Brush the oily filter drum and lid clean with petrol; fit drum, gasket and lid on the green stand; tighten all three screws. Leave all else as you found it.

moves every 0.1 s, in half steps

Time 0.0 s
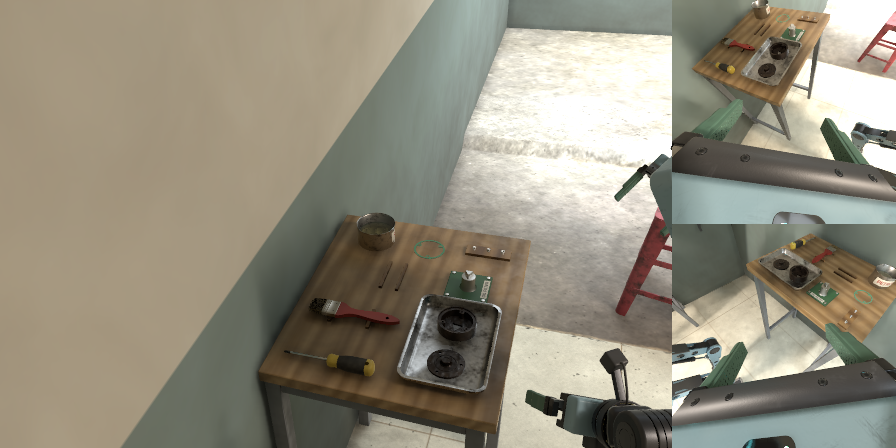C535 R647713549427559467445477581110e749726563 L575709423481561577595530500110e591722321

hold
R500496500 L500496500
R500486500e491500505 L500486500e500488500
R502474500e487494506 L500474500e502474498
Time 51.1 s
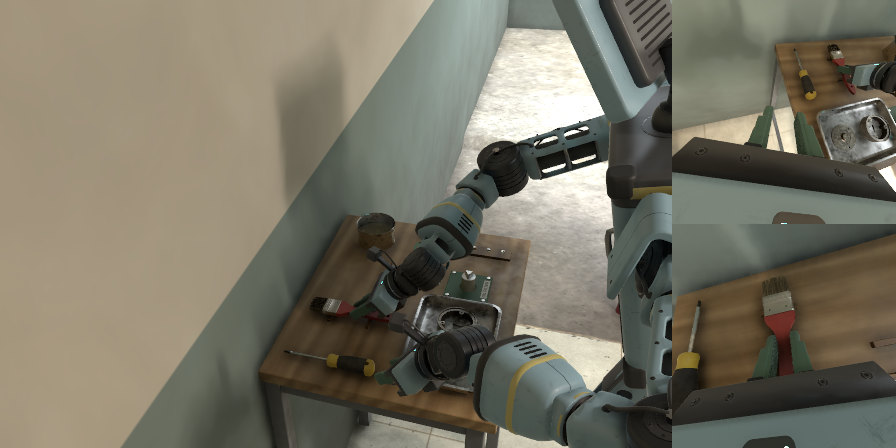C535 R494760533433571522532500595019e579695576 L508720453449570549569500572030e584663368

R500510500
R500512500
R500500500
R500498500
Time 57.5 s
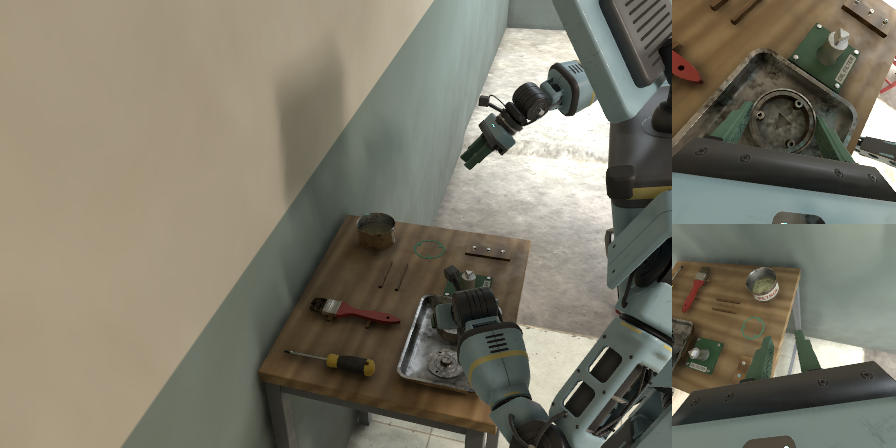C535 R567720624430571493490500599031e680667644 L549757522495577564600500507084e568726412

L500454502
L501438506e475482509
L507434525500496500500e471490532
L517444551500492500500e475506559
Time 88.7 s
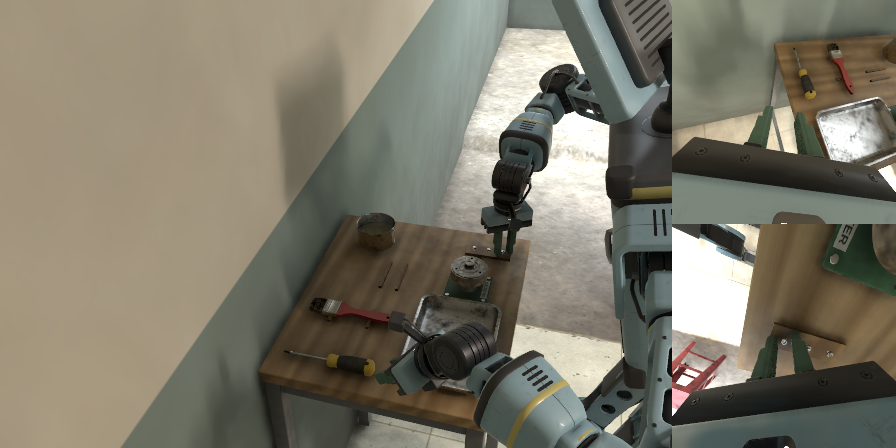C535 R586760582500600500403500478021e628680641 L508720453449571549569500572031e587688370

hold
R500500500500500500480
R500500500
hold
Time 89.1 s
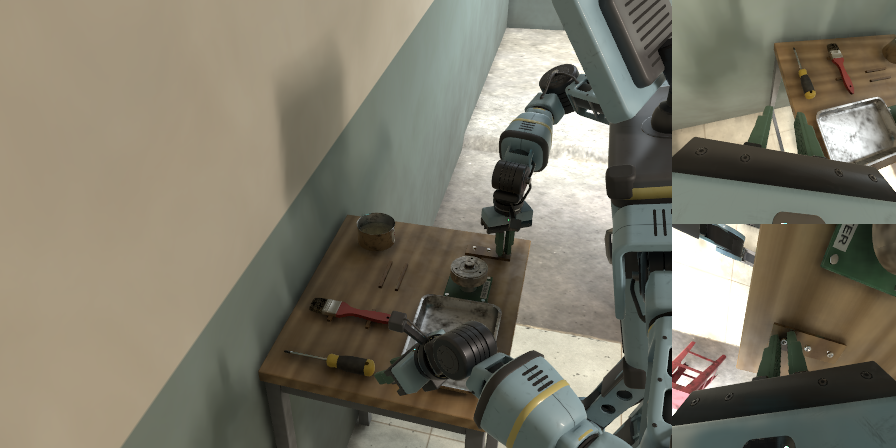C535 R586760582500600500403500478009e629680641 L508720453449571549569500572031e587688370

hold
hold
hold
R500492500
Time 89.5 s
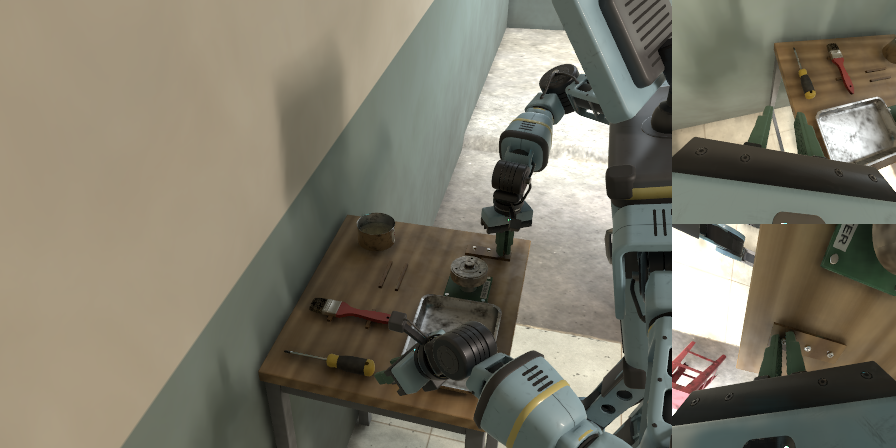C535 R586760582500600500403500478008e629680642 L508720453449571549569500572031e587688370

R500480498
R495454491
R489432480
R482422469
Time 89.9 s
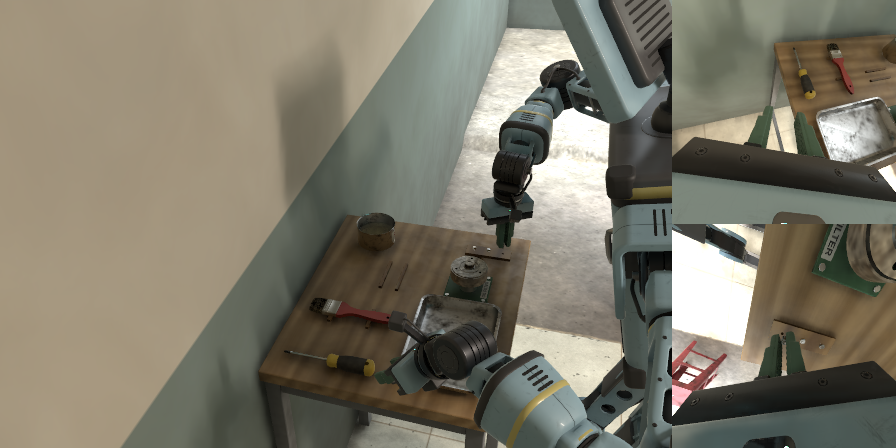C535 R585751580500600500402500478008e627676642 L508720453449571549569500572031e587688370

R476424456
R464444438e428474468
R454466423
R450482414
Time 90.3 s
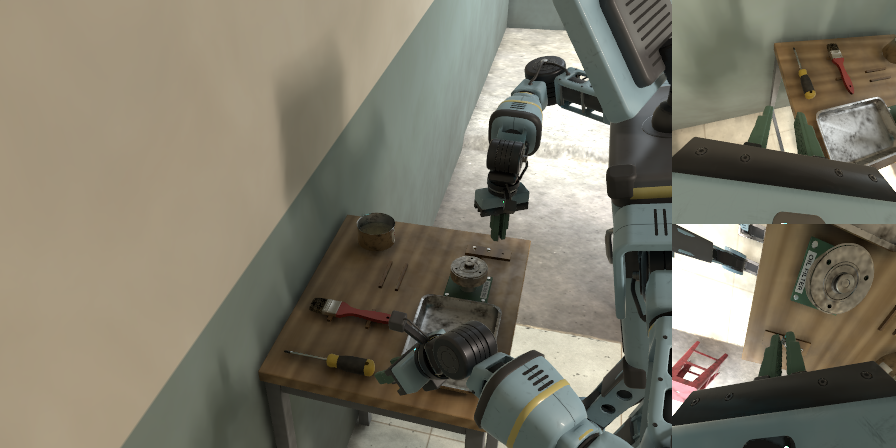C535 R578738567500600500403500478008e613671635 L508720453449571549569500572031e587688370

R448492412
R453502419500502502500
R458508427
R471514451
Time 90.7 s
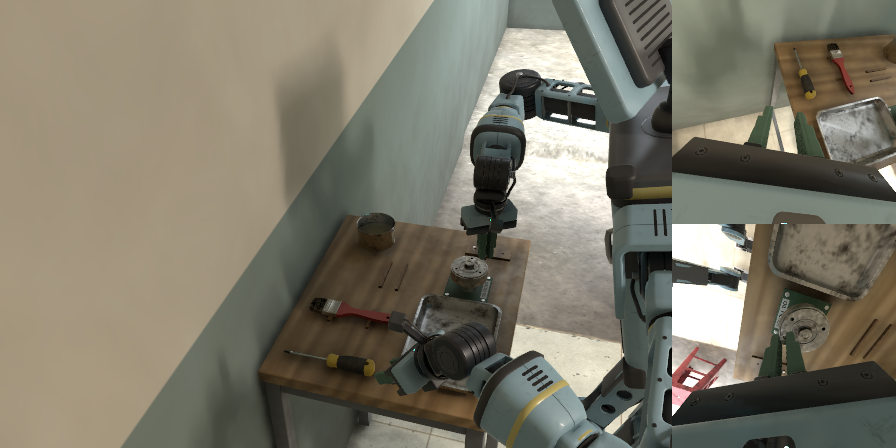C535 R567738549500600500402500479008e596673621 L508720453449571549569500572031e587688370

R485516476
R495512493
R498506498
hold
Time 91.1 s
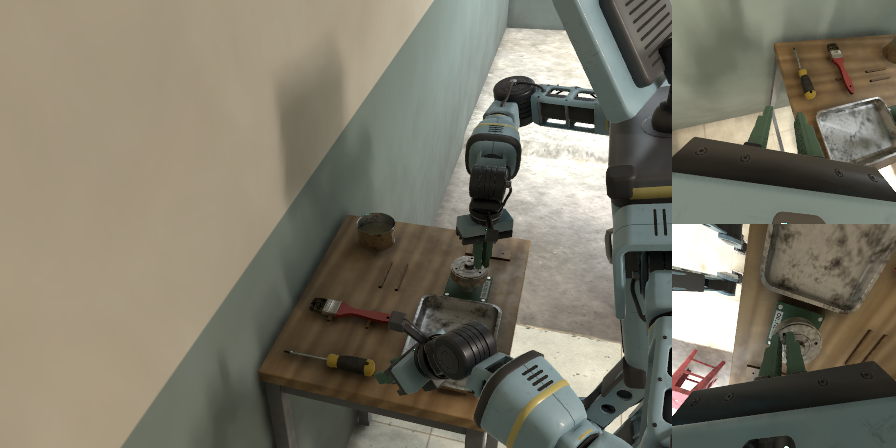C535 R565741546500600500402500479008e594675618 L508720453449571549569500572031e587688370

hold
hold
hold
hold
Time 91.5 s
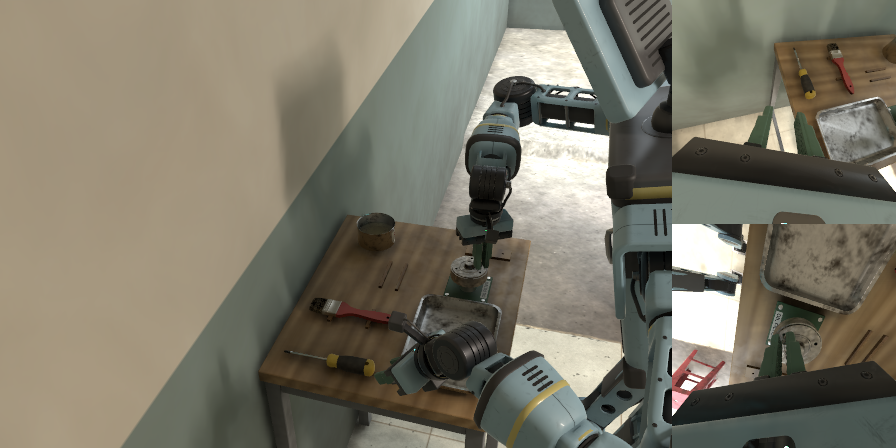C535 R565741546500600500402500479008e594675618 L508720453449571549569500572031e587688370

R500504502
R500508502
R500510502
R500510502
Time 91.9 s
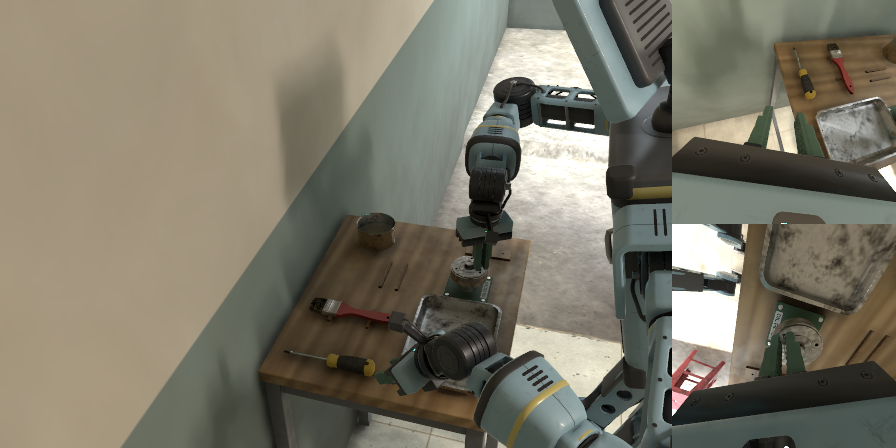C535 R565742546500600500402500479008e594675618 L508720453449571549569500572031e587688370

R500512502
R500512502
R500512500
R500510500
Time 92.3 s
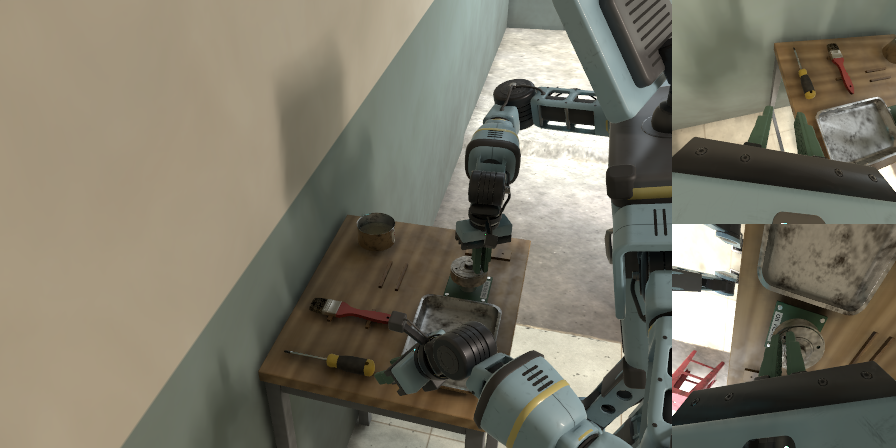C535 R565745547500600500402500479008e594677618 L508720453449571549569500572031e587688370

R500506500
hold
R500502500
hold
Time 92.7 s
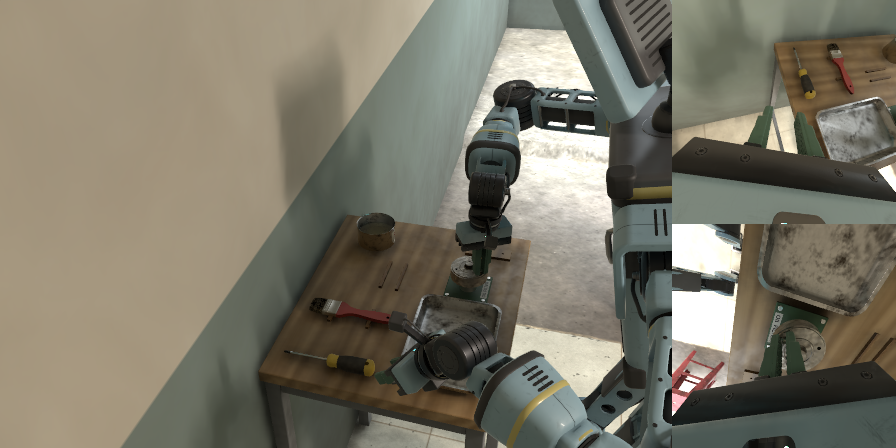C535 R565745547500600500402500479008e594677618 L508720453449571549569500572031e587688370

hold
R500502500500500500510
R500502500500500500506
hold
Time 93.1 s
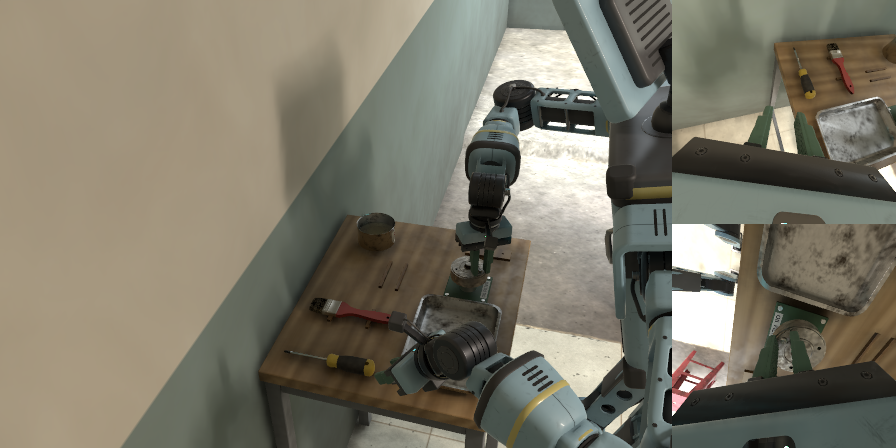C535 R565746547500600500402500479017e594677618 L508720453449571549569500572031e587688370

hold
hold
hold
R500484500e496482499
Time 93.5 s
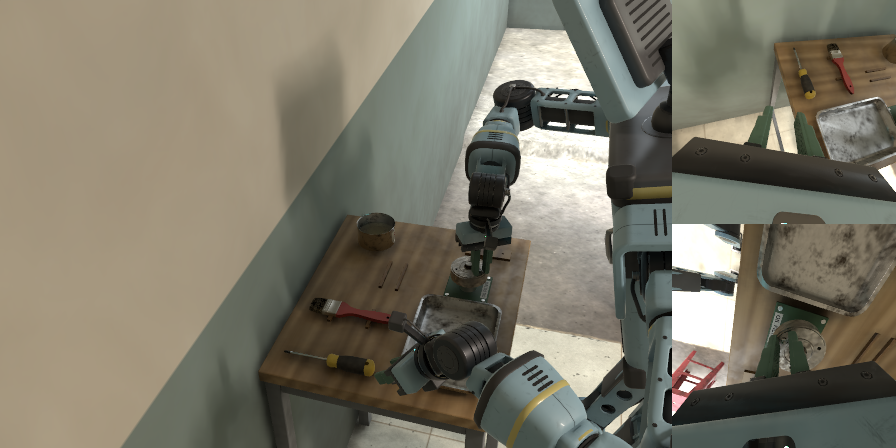C535 R565746547500600500402500479014e594677618 L508720453449571549569500572031e587688370

R501468504500502500500e499474504
R509462525500520500500
R517470551500540500503
R522486570500554500500
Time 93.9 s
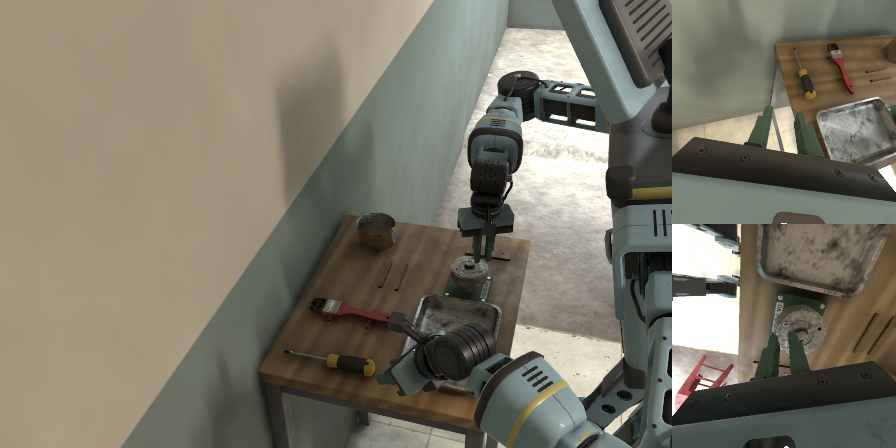C535 R567739552499600500400499493017e598673623 L508720453449571549569500572031e587688370

R525500578500562498500
R527508583500564498500
R527510583500562500503
R527522581500558500500
